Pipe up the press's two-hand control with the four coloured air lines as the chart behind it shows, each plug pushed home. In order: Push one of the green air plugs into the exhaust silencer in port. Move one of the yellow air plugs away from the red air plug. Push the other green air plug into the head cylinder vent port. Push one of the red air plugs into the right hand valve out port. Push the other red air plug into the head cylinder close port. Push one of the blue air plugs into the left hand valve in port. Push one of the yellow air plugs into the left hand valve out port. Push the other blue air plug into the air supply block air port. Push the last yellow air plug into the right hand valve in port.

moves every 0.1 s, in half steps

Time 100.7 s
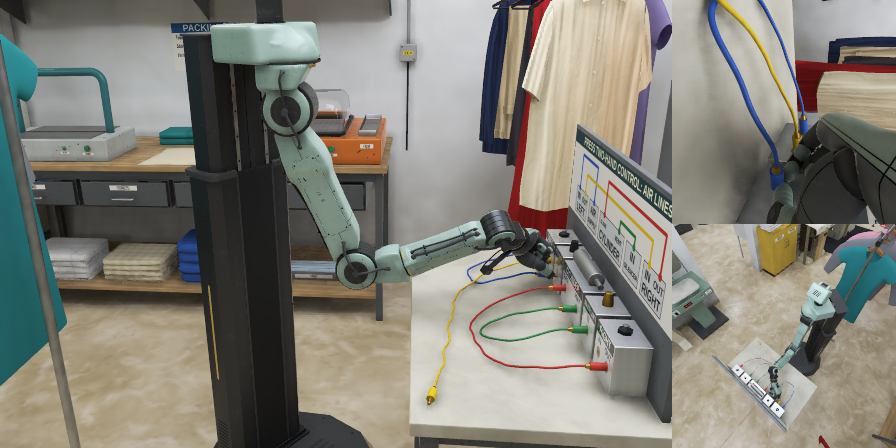C520 R631667610576564491512500599000t524545628i524572630m508554575r486552567e505651593

R505502497t501517490i503484492
R500500498t501515491i503485493
R494500501t501514492i503487494
R494500501t501512493
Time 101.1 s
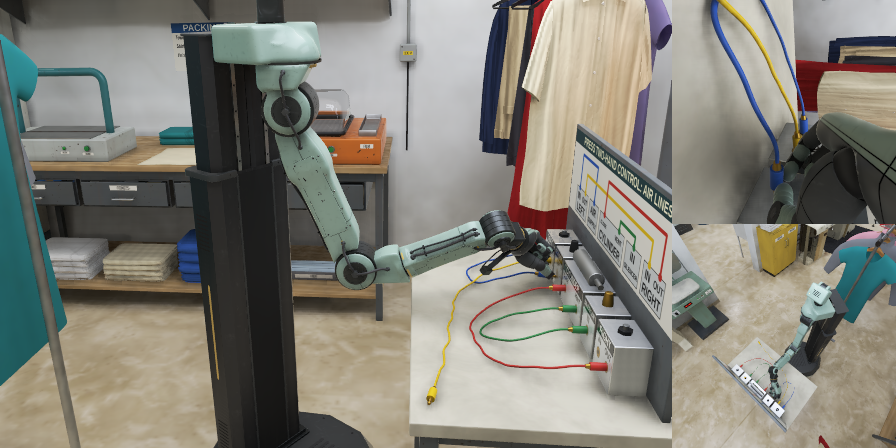C520 R630667610576564490512500599000t524546628i525572631m508554576r486552567e504651593

Rt500511494
Rt500508497i501491496
Rt500507498i500493497
Rt498496504i498502503m500498514r500496513
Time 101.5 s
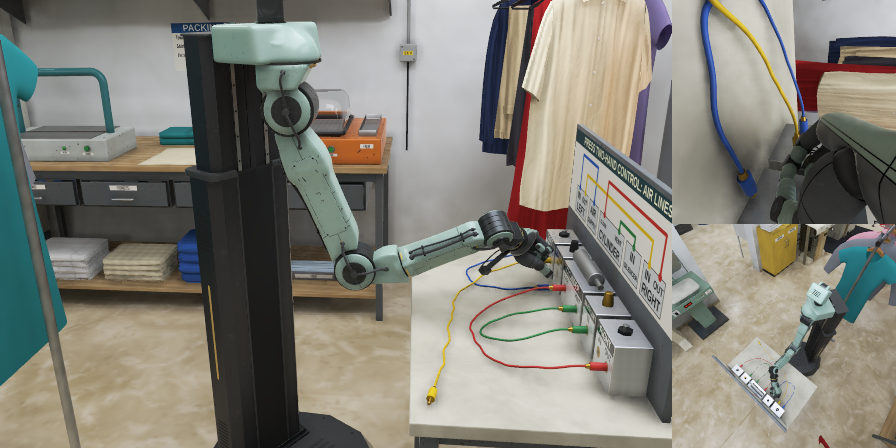C520 R630667610576564490512500599000t523551626i526565628m508554576r486552567e504651593

Rt499499503i499498502
Rt499494502i499502501m499500507r500499507
R496502499500498500500t500492501i499505500m499501502r500500502
R493504495500496500500t500490500i499509499r500500501
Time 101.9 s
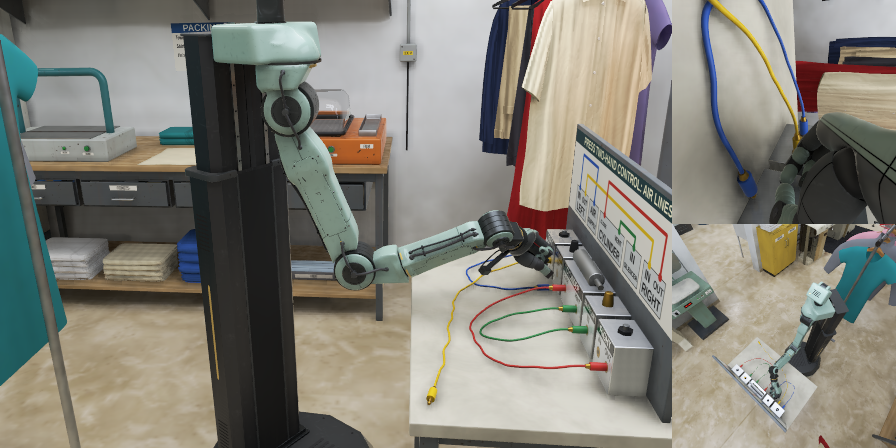C520 R629667610576564491512500599000t522545629i525568631m508553588r487549578e504652593

R491506494500494500500t500489501i499510500
R491508494500492498500t500491501i499508500
R489508494502492498500t500495500
R489510494500492500500
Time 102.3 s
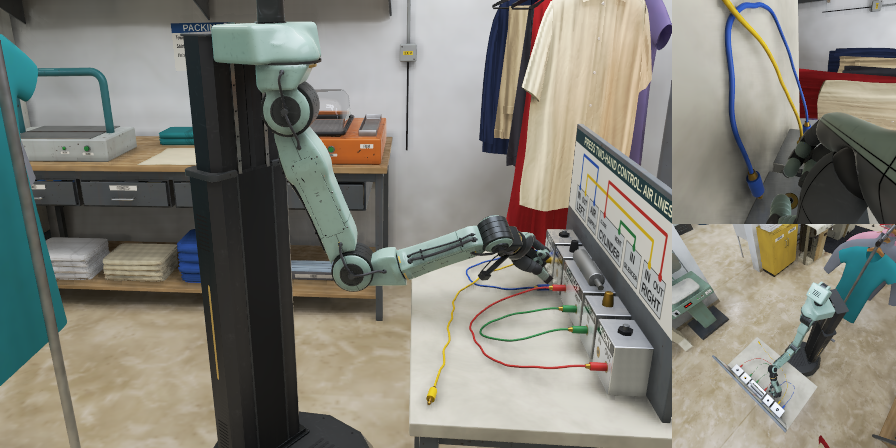C520 R627669608578563495506500600012t522534629i523578630m508553589r487548579e502652592

R491510494500492500500
R491512494500492498500
R491516496500494498500
R493520495500496500500
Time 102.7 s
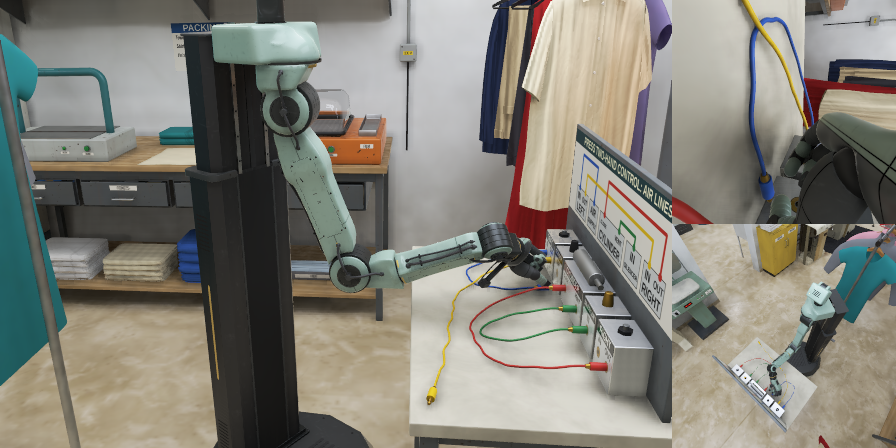C520 R625672607578562499501500600013t522534629i523579630m508553589r487548579e501652592

R497522496
R500522498t500501500i500499500
R500518500t500505500i500496500
R500514500i500495500
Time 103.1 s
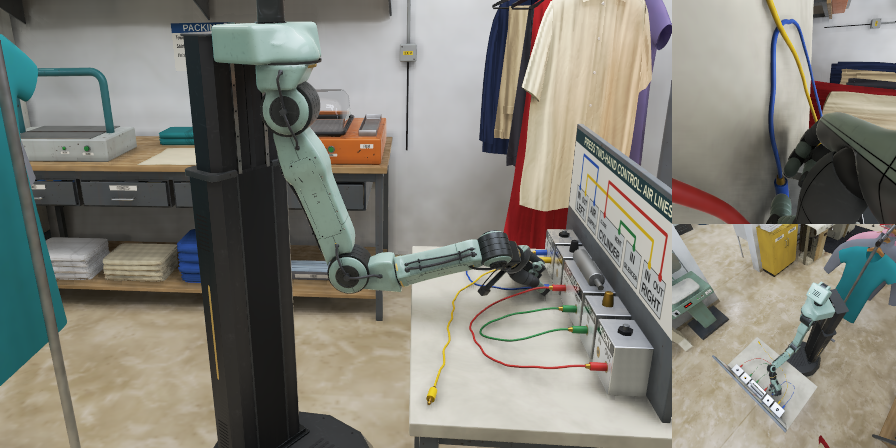C520 R625676607578562500500500600011t522535629i523578631m508553589r487548579e500653591

Ri501495500
Ri500495500
Rt500501500i501495500
Rt500502500i501495500
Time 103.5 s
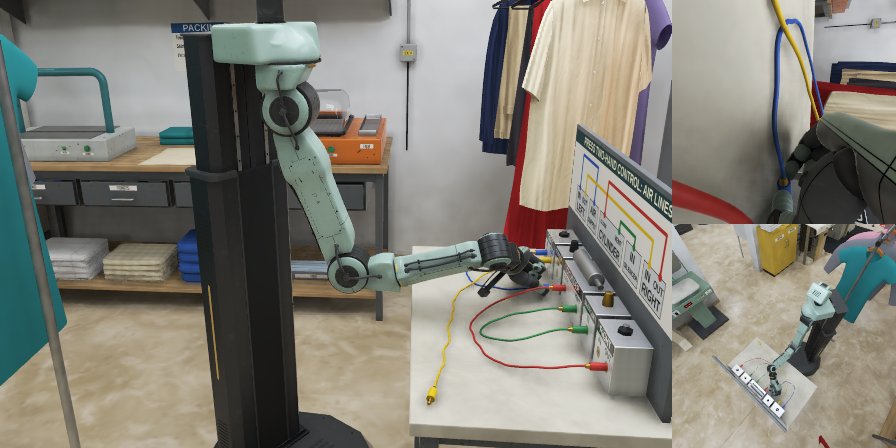C520 R625677607578562500500500600004t522539629i524572631m508553589r487548579e500653591

R500504500i501495500
R500504500t500500499i500498499
Rt501505497i501495497m500500498r500500498
Rt501510495i501491495m500500496r500500496
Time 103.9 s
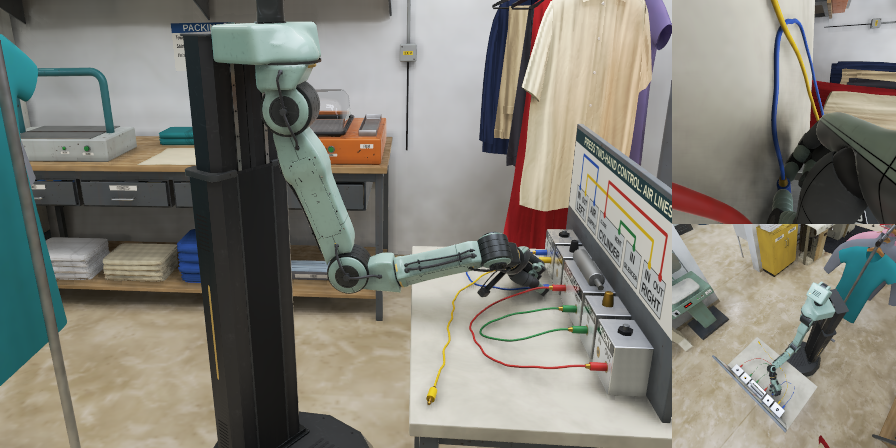C520 R625677607578562500500500600002t522540628i524570630m508553588r487549578e500653592

Rt501511495i502490495
R498496500t501511495i502489495m500500496r500500497
R496488501m500500496r500500497
R495474503500504500500t501508497i501491496r500500497
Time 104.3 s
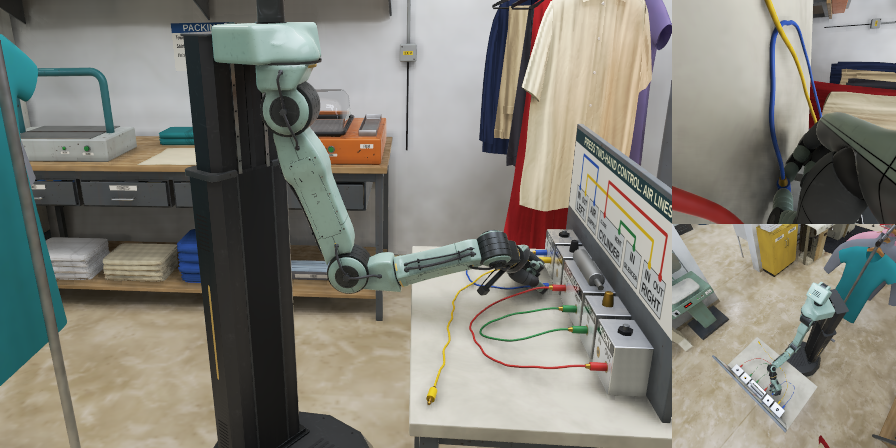C520 R624675607578563500501500600002t522540628i524570631m508553582r487549574e500653592

R494464509500508500500t501505498i501495498m500500496r500501497
R497464513500512500500r500501497
R501472514500514500500m501500497r500501497
R502484512500510500500m501500497r500501497
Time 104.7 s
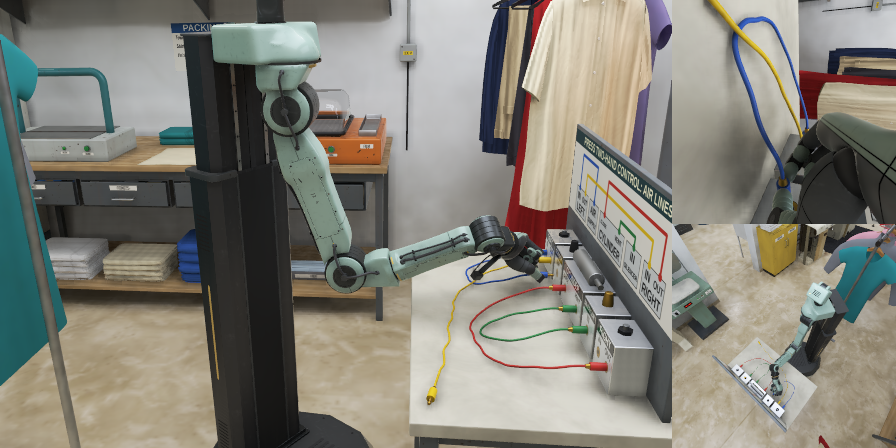C520 R624668610578563493509500600002t522540628i524570631m508553578r487550570e499653593

R504490507500506498500
R501496504500504498500m500501498r500501498
hold
R500500500
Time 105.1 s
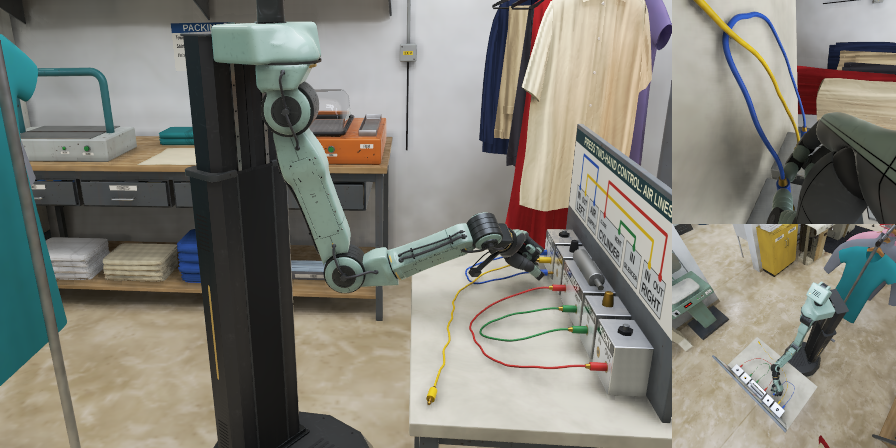C520 R624668610578562491512500599003t522540628i524570631m509554576r487551567e498653594

hold
Ri501494497r500501500
R504498499t501508497i502492496
R508498498500502502500t501508496
R512500498t501509496i502491495
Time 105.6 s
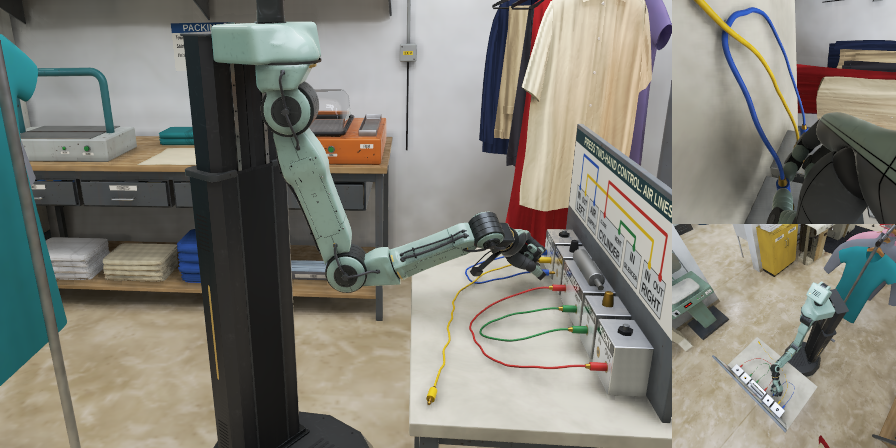C520 R625667610577563490512500599002t522540628i525570631m509554576r486552567e499653594

R512500500i501491495
R512500500
R512500498
R510500498
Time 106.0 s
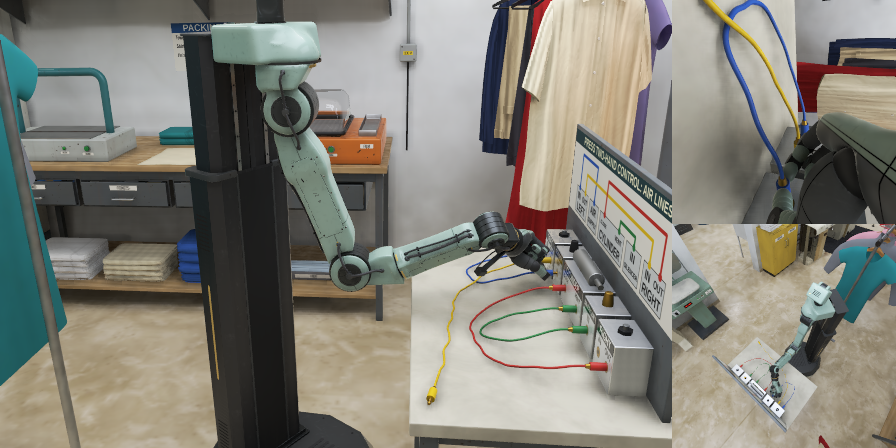C520 R628667610577563490512500599002t523540628i525570631m509554576r486552567e501652594

R512500498t501511495i502489494
Rt501513494i502487493
Rt501515493i502486492
Rt502517492i503484491
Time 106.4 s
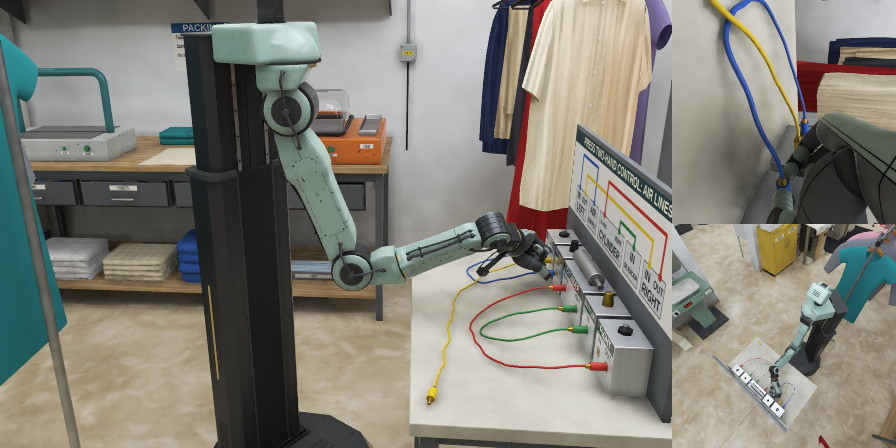C520 R629668610577563490512500599002t523540629i524570630m509554576r486552567e502652594

Rt502519491i504482490
Rt502521489i504480488
R508498498t502522488
R512498498
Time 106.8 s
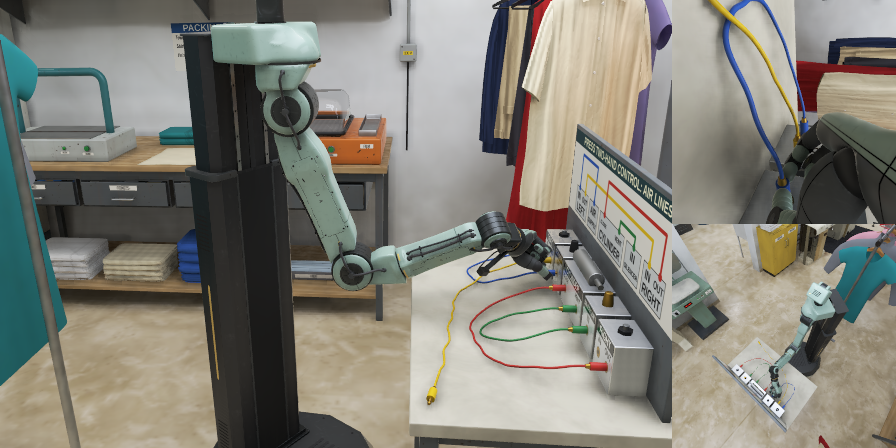C520 R629667610577563490512500599002t523540629i525569631m509554576r486552567e503652594

R514500497
R518500496
R520500496
R522502496
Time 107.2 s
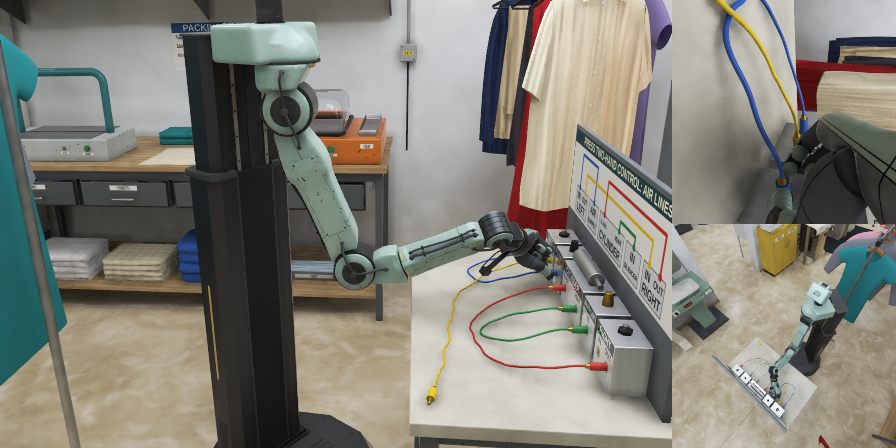C520 R630667610577563490512500599002t523540629i525569631m509554576r486552567e504651593

R518502496
R517500494
hold
hold
R512502498
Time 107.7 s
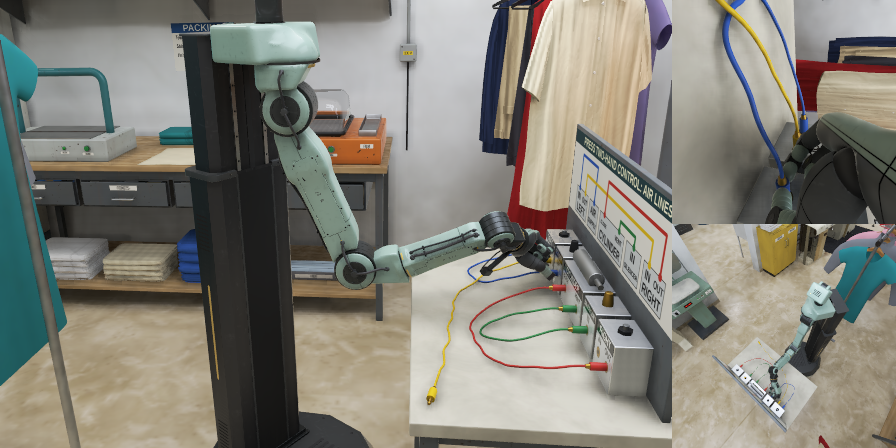C520 R631667609577563491512500599002t524540628i526570630m509554576r486552567e505651593

R506502499
R500502500
R496502501
hold
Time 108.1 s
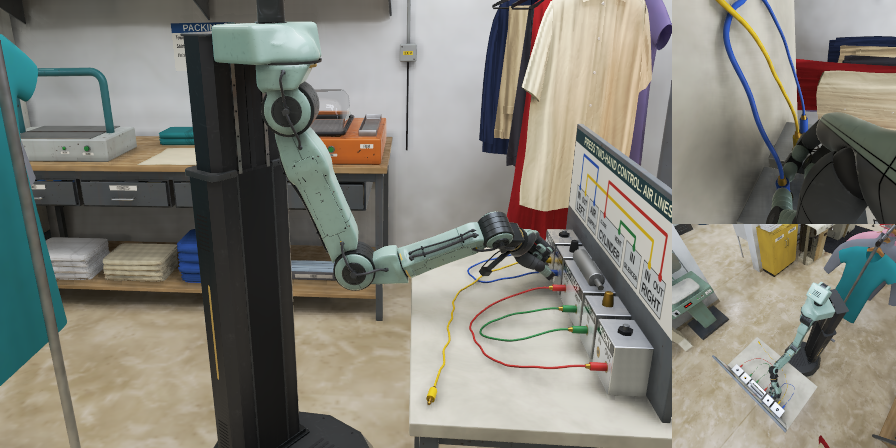C520 R630667609577563490513500599002t523541629i525570631m509554576r486552567e504652593

Rt502518490i503482489m500500499
Ri503483490
R498500500t503520489i504481488
Rt502514493i503486492
R500500500t501505498i501495498
Rt500499500i500501500
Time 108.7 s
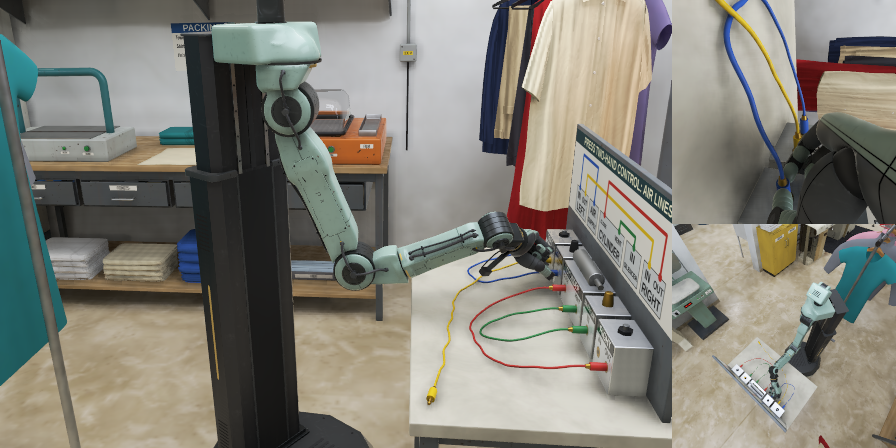C520 R630667609577563490513500599002t522540629i524570631m509554575r486552567e504652593

hold
R502498500t500499500i500501500
R502496500t500499500i500501500
Rt500497500i499503500
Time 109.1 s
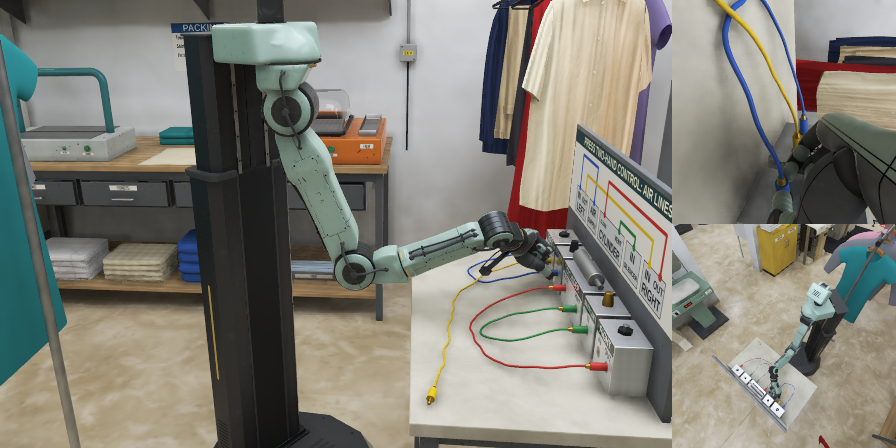C520 R630667609577563490513500599005t522538629i524572631m509554575r486552567e504651593

R500496500t500493499i499508499m500499504r500498503
Rt500494500m500498508r500497507
Rt500498500m500498509r500497508
Rm499500507r500499507
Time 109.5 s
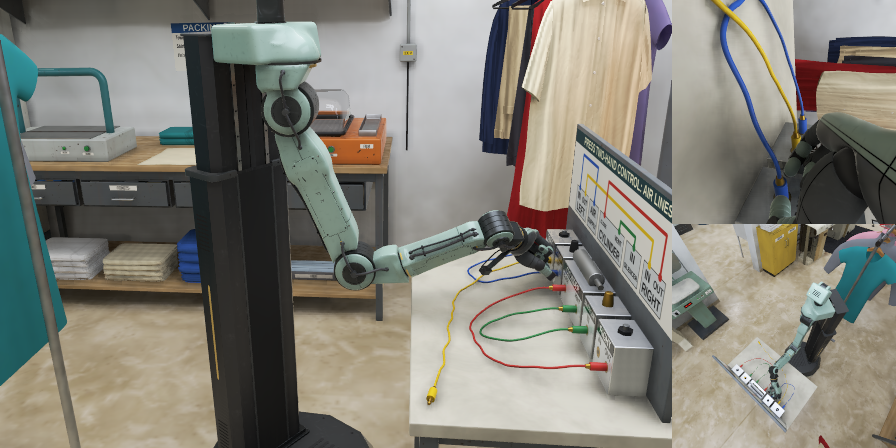C520 R630667610577563490513500599013t522533629i523579630m508552584r487548575e504651593

R498498500m499501506r500500505
R491484498500502500500
R481470490500504500500m500500503r500500502
R465474470500514500500
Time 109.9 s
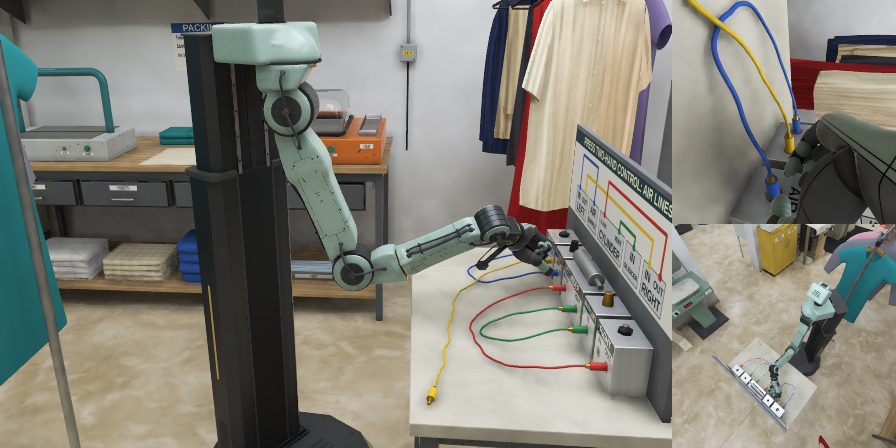C520 R628662608577563488515500599013t522533629i523579630m508552589r487549579e503652593

R449488449500524500500
R440496437500532500500
R436498428500536500500
R435502426500536500500
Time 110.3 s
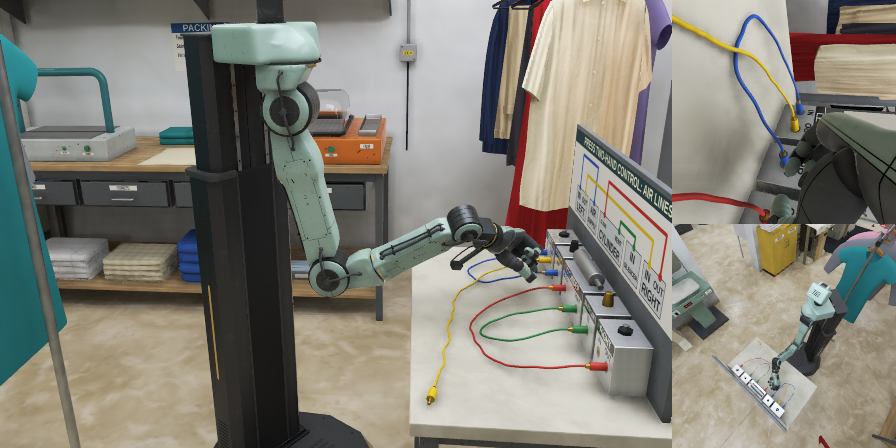C520 R616661594573563473535500594013t522533629i523579630m508552589r487549580e489656594

R435506424498536500500
R435506424498538500500
R435506424498538500500
R435506424498538500500
